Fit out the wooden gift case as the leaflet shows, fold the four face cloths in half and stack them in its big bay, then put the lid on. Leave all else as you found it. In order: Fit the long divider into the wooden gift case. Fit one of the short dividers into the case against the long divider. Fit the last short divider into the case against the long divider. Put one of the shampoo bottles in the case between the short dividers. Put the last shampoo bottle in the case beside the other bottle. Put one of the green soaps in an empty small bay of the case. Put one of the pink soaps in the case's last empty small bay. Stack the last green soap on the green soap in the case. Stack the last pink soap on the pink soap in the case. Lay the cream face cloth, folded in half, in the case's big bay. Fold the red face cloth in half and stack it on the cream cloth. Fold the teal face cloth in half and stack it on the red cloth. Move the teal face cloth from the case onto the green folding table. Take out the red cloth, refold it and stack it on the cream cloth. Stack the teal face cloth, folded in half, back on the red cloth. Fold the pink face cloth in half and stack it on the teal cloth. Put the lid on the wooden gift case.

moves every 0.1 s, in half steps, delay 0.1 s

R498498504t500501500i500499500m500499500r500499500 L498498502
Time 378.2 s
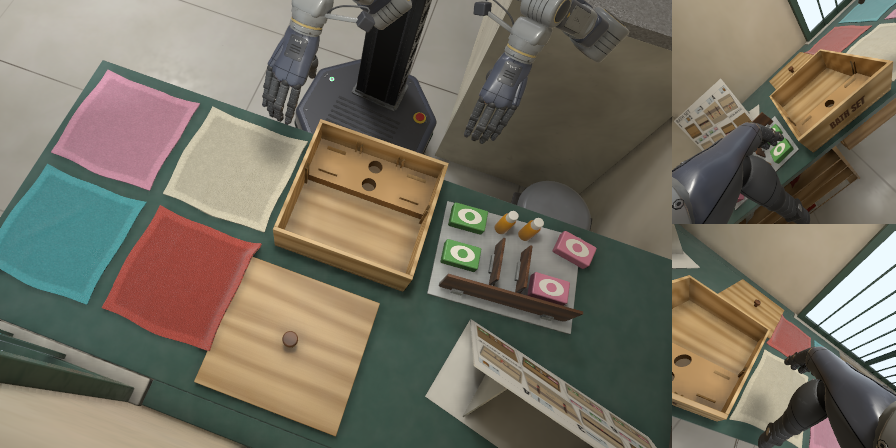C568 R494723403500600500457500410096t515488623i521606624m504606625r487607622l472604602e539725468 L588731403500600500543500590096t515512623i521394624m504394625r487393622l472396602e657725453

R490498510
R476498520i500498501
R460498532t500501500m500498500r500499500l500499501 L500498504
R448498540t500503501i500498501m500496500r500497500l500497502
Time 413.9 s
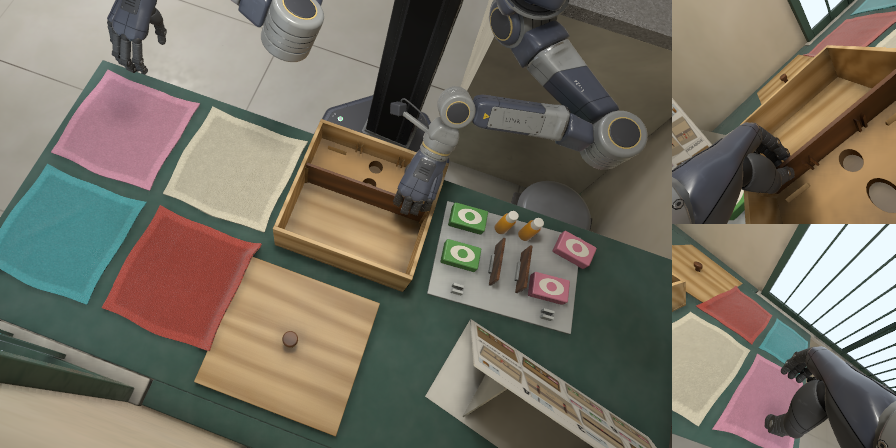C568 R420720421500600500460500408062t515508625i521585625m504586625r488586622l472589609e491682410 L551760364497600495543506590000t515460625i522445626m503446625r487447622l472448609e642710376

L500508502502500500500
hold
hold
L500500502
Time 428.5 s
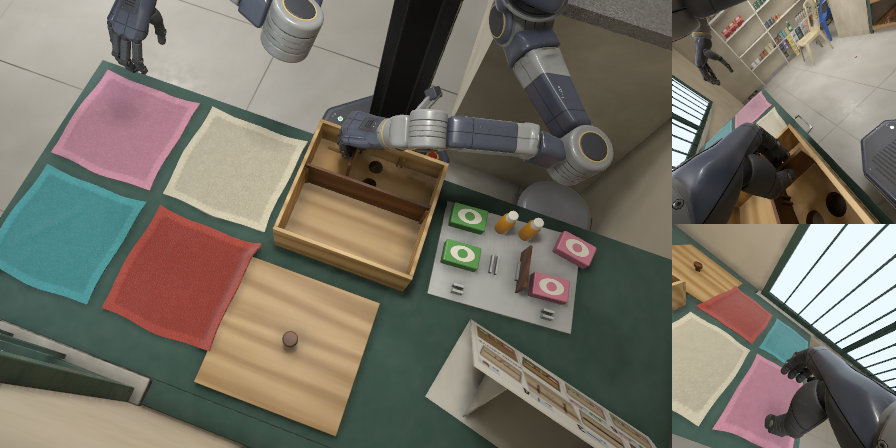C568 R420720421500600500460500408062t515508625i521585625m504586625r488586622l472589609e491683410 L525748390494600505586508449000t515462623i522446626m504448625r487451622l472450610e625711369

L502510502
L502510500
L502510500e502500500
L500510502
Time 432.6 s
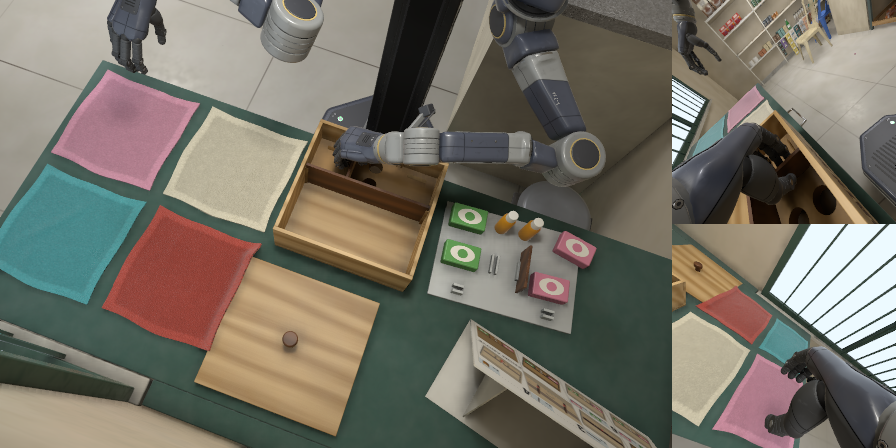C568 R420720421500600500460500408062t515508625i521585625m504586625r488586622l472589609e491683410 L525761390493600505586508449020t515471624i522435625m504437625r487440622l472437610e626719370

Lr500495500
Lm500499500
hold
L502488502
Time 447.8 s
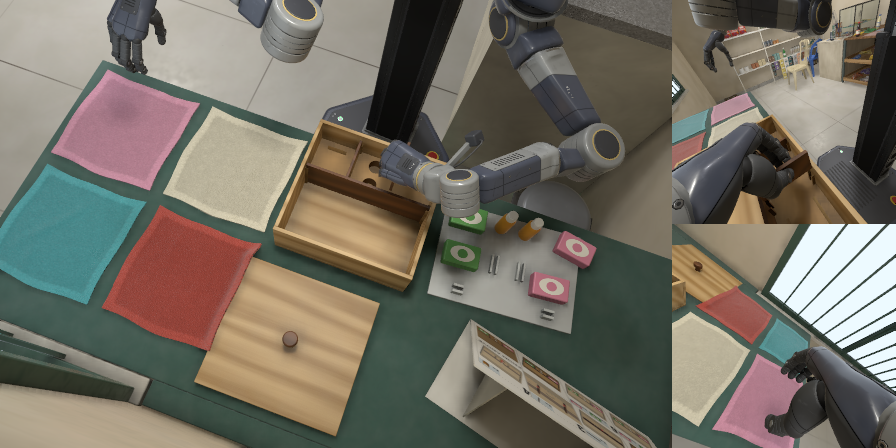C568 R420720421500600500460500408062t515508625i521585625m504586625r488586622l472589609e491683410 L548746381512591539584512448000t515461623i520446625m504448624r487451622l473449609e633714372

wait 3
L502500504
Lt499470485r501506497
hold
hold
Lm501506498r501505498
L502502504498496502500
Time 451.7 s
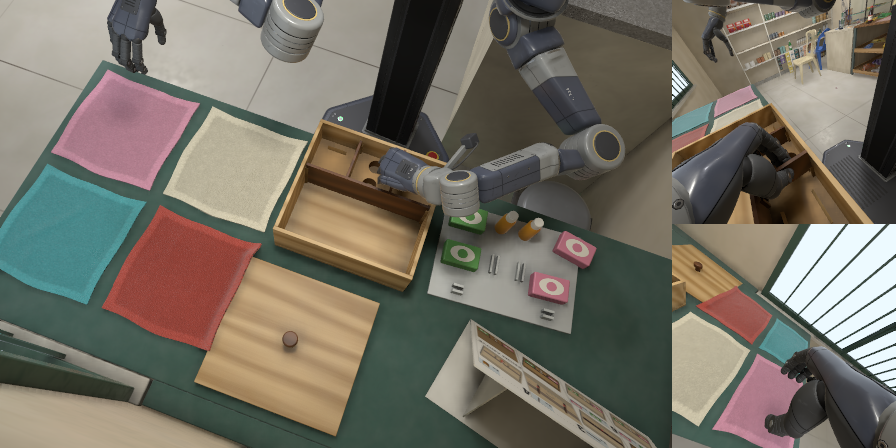C568 R420720421500600500460500408062t515508625i521585625m504586625r488586622l472589609e491683410 L548756381508593535587510452000t515461623i520446625m505448625r488451621l473449609e637719375

L500508502
L500508502
L500508502m500506496r500506497
L502508502
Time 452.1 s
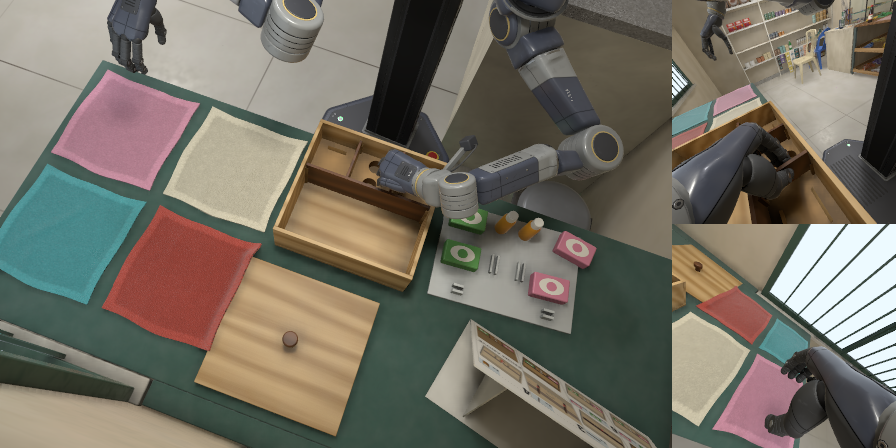C568 R420720421500600500460500408062t515508625i521585625m504586625r488586622l472589609e491683410 L548758381508593535587510452000t515461623i520446625m505448625r488451621l473449609e636721375

L502508502
L500506502
L500504502
hold
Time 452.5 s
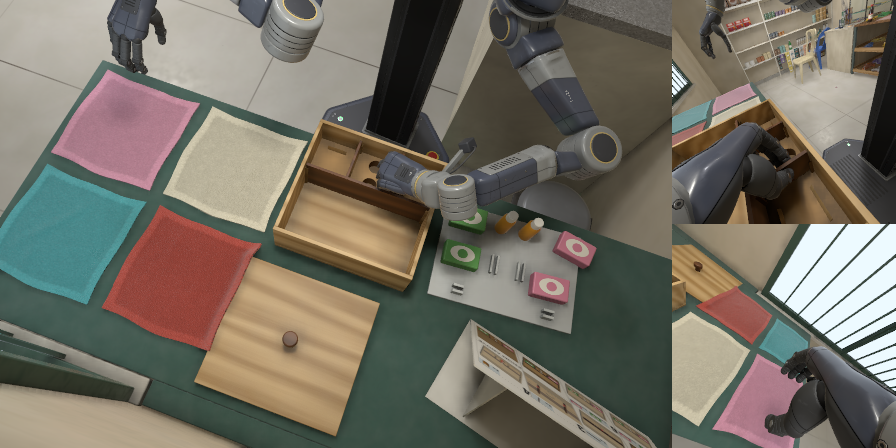C568 R420720421500600500460500408062t515508625i521585625m504586625r488586622l472589609e491683410 L548759381508593535587510452000t515461623i520446625m504448624r487451621l473449609e636721376

hold
hold
L500502502
L500504502t500477490i499517492m500505498r501504498
L502504502t500492497i500506498m500502499r501501499
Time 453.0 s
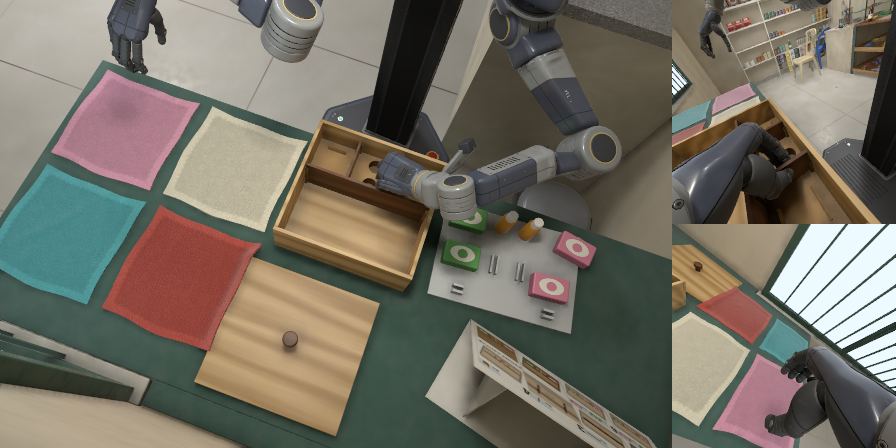C568 R420720421500600500460500408062t515508625i521585625m504586625r488586622l472589609e491683410 L548760381508593535587510452000t515461623i520446625m504448624r487451621l473449609e636722376

Lt500501500i501499500m500499500r500499500l500499500
Lt501502500i503498500m500498500r500498500l500498500
Lt500503500i501497500m500497500r500497500l500496500
Lt500504500i501496500m500496500r500496500l500495500
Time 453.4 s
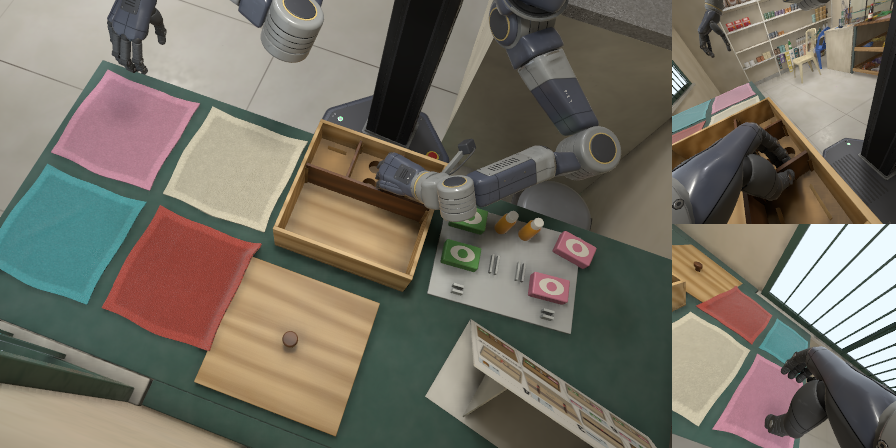C568 R420720421500600500460500408062t515508625i521585625m504586625r488586622l472589609e491683410 L549760381508593535587510452004t515464623i519443625m504446625r486449621l473447609e637722376

Lt500505500i501494500m500494500r501492499l500494500
Lt500503501i501496500m500494501r501491500l500493500
Lr500492501l500492500
Lr500495501
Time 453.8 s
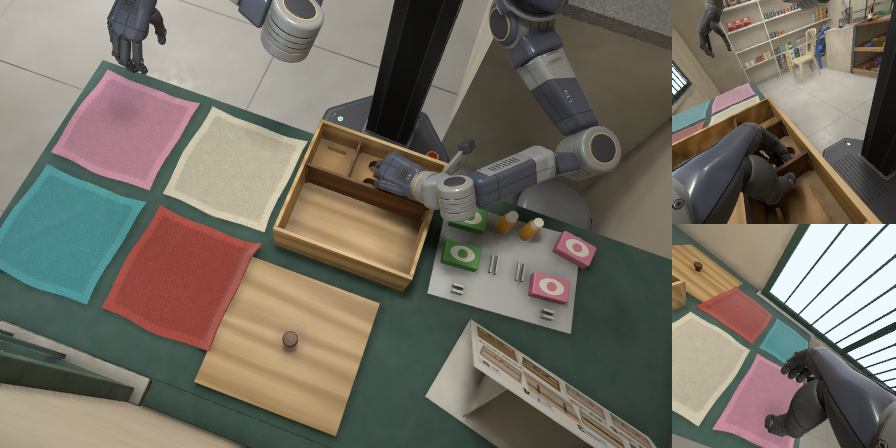C568 R420720421500600500460500408062t515508625i521585625m504586625r488586622l472589609e491683410 L549760381508593535587510452015t515469624i521438625m504439625r487441621l473440609e637722376

Lt500501500i500498500m500498500r500496500l500495500
hold
hold
Lt500501500m500499500
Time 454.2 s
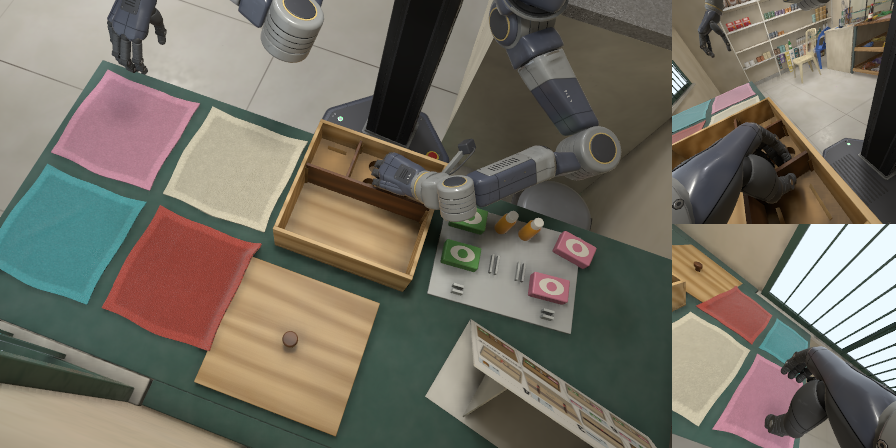C568 R420720421500600500460500408062t515508625i521585625m504586625r488586622l472589609e491683410 L549760381508593535587510452018t515469624i521436625m504437625r487436621l473434609e637722376

L500494502
L498474502e498484494
L500452500t500501500i500499500m500499500r500499500l500499500e500472492
L504438496498498502500e502466492
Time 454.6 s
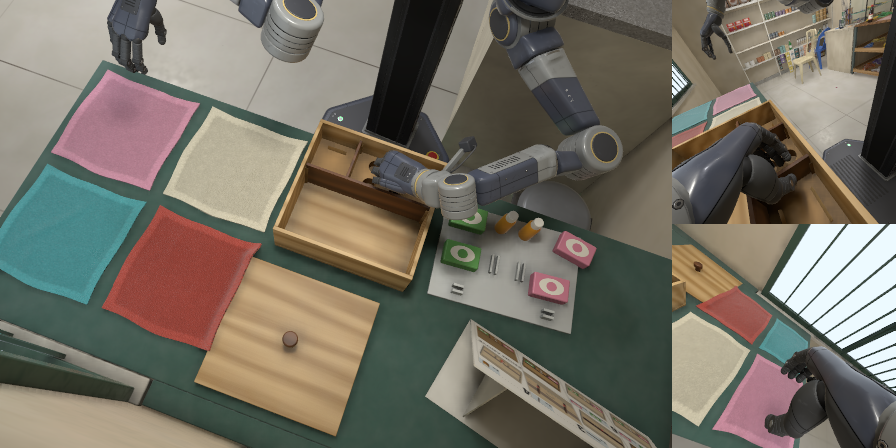C568 R420720421500600500460500408062t515508625i521585625m504586625r488586622l472589609e491682410 L548755381508593535587510452019t515470624i521436625m504436625r487435621l473433609e637719375

L512434492496496500500t500502500i500498500m500498500r500498500l500498500e510466496
L536448485494492500500e530472511
L560468479490486500500t500503500i500498500m500498500r500498500l500498500e553482529
L579484476488480500500t500502500e569490545
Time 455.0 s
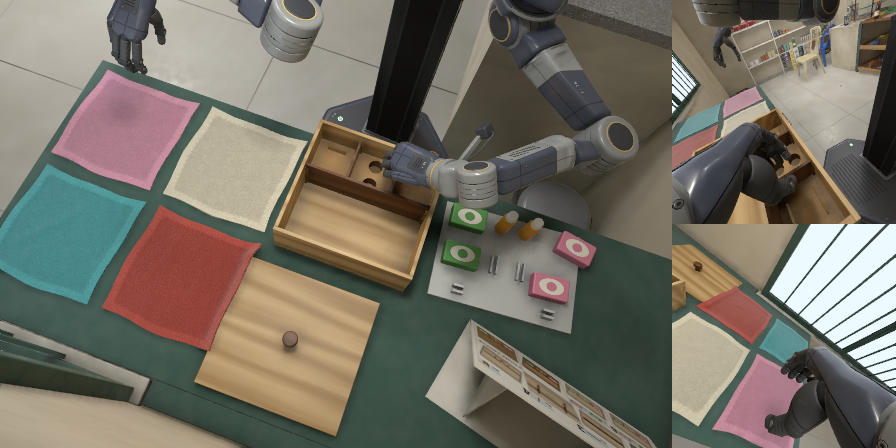C568 R420720421500600500460500408062t515508625i521585625m504586625r488586622l472589609e491682410 L556744377506595530590508457023t515472624i521434625m504434625r487433621l473431609e644713378

L589494474486478500500t500502500i500498500m500498500r500498500l500498500e575494558
L593496472484480500500m500498500e571496563
L591498472484480500500t500502500i500498500m500497500r500498500l500498500e563498565
L591498472484478500500m500498500e555500567
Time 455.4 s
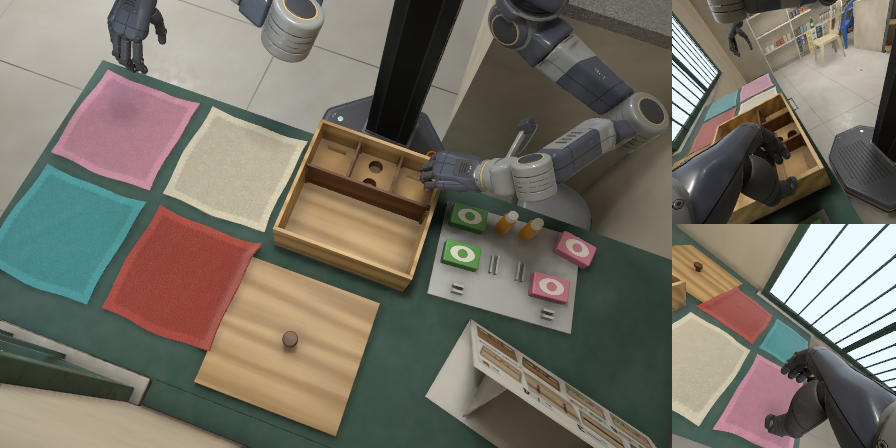C568 R420720421500600500460500408062t515508625i521585625m504586625r488586622l472589609e491682410 L575744370501598520596505472027t515474624i521432625m504432625r487431621l473429609e660712392

L591498472484478498500t500503500i500498500m500498500r500498500l500498500e551498569
L591496472484478498500e541498565
L589498474484480498500t500503500i500498500m500498500r500498500l500497500e535504565
L585500474486480500500i500498500e529508563
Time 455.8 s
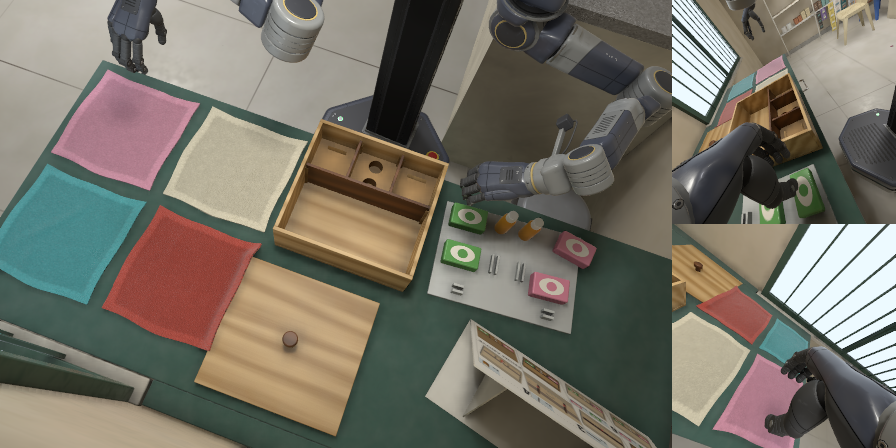C568 R420720421500600500460500408062t515508625i521585625m504586625r488586622l472589609e491683410 L595743363500600508599501488032t515477624i521430625m504430625r487429621l473427609e670713407

L579506476488480500500r500498500e521510554
L562520481490486500500m500499500e513516542
L544534487492492498500e505520528
L526546491496494498500e502524520
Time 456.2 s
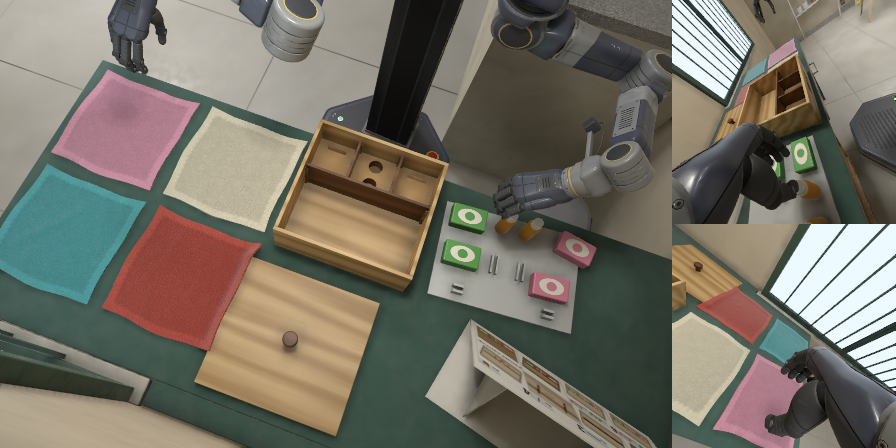C568 R420720421500600500460500408062t515508625i521585625m504586625r488586622l472589609e491683410 L609748358499600501600501499035t515478624i521428625m504428626r487427621l473426609e673716418

L514552494e498526512
L506546498e496526508
L504536500e496518504
L502520502
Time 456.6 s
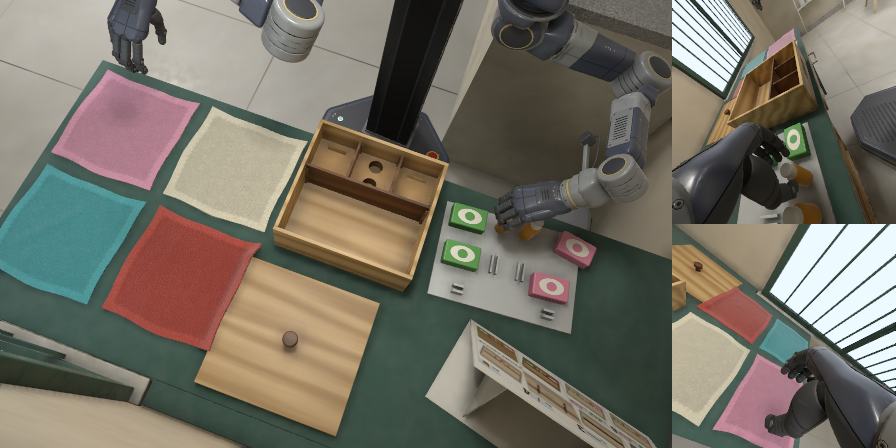C568 R420720421500600500460500408062t515508625i521585625m504586625r488586622l472589609e491683410 L611758357499600500600501500035t515478624i521428625m504428626r487427621l473426609e672721420

hold
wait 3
L498498502
L498496502
hold
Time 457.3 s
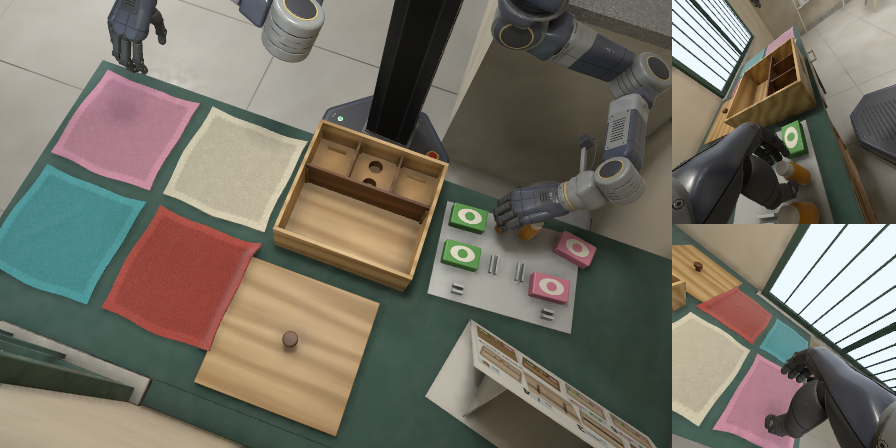C568 R420720421500600500460500408062t515508625i521585625m504586625r488586622l472589609e491683410 L611759357500600500600500500035t515478624i521428625m504428626r487427621l473426609e672722420

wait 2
Lt500496500i500505500m500506500r500505500l500505500
hold
Lt500496500i500505500m500506500l500505500
Lt500496500i500505500m500506500r500504500l500505500
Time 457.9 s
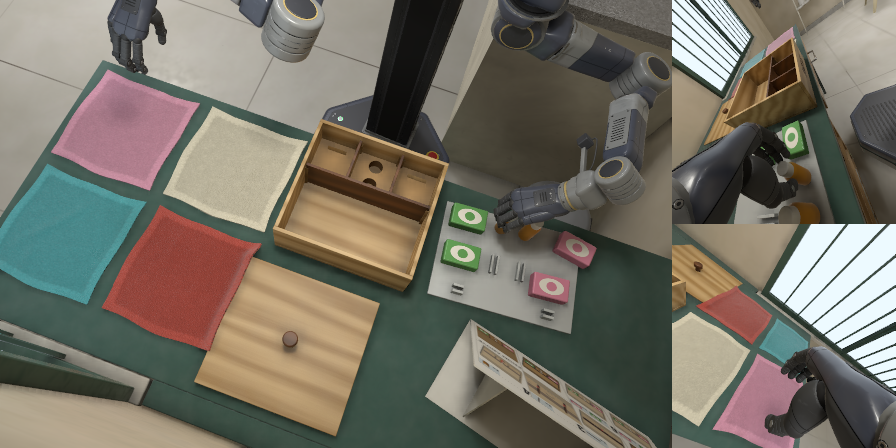C568 R420720421500600500460500408062t515508625i521585625m504586625r488586622l472589609e491683410 L611758357500600500600500500027t515475624i521433625m504433626r487432621l473430609e672721420

Li500505500m500506500r500504500
Lt500497500i500505500m500506500r500504500l500504500
Lt500496500i500506500m500506500r500504500l500504500
Lt500501500i500506500m500501499r500504500l500504500
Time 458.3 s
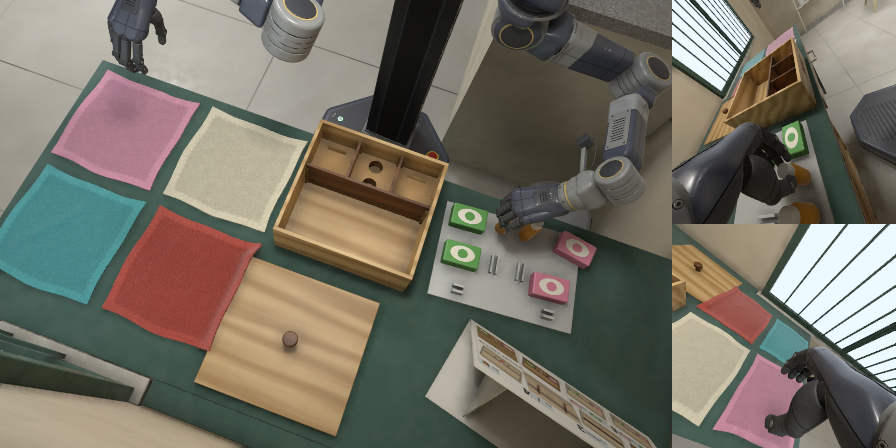C568 R420720421500600500460500408062t515508625i521585625m504586625r488586622l472589609e491683410 L611758357500600500600500500018t515472624i521438626m504439626r487436621l473435609e672721420

Li500506500m500500499r500504500l500504500
Li500506500r500505500l500504500
Lt500498500i500502500m500501500r500506500l500505500
Lt501489498i500504498m500503499r500507500l500506500
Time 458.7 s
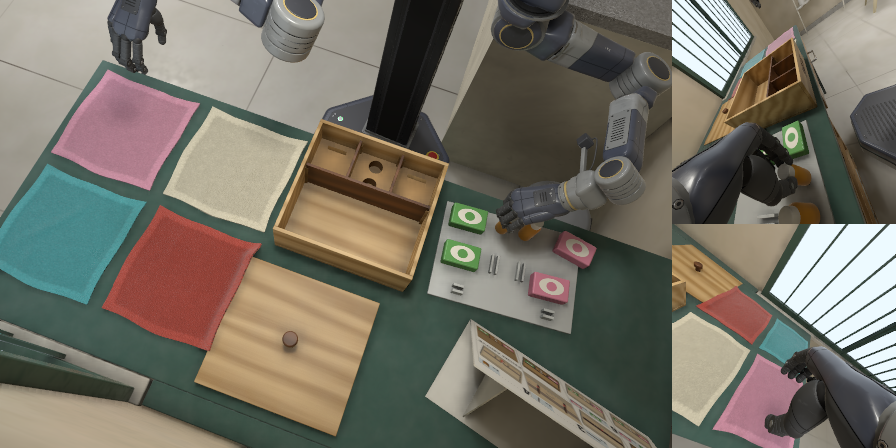C568 R420720421500600500460500408062t515508625i521585625m504586625r488586622l472589609e491683410 L611758357500600500600500500017t515474624i521444626m504440625r487441621l473440609e672721420

Lt502485496i500505497
Lt501485496i500506497m500504498
Lt501486496i499508497m500505498
Lt501485495i499509496m501507497
